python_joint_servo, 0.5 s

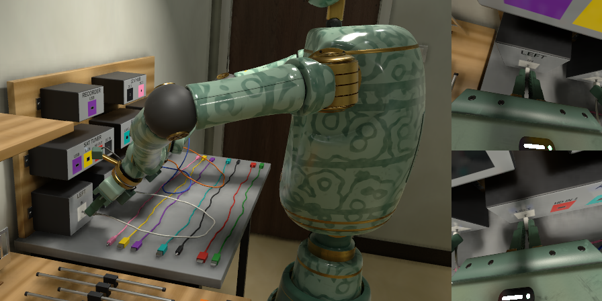R joints 79 -1 -106 72 54 -80 -63, 583 44 61, 67 -1 -74, 0 -100 1, 9. L joints 89 39 -118 98 43 -59 -69, 586 209 61, 66 0 -75, -1 -100 0, 9. Torso joints 325. Base. Camera 83 1110 531, 19 -94 -29, -97 -22 7
right.servo_j([1.387, -0.009, -1.852, 1.263, 0.949, -1.393, -1.093])
right.gripper.move(0.009)
left.servo_j([1.552, 0.678, -2.055, 1.717, 0.745, -1.036, -1.212])
left.gripper.move(0.009)
torso.move(0.325)
base.move(0.000, 0.000, 0.000)

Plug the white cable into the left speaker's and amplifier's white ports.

right.servo_j([1.382, -0.029, -1.852, 1.171, 0.923, -1.308, -1.160])
right.gripper.move(0.000)
left.servo_j([1.536, 0.644, -2.044, 1.629, 0.719, -0.984, -1.230])
left.gripper.move(0.000)
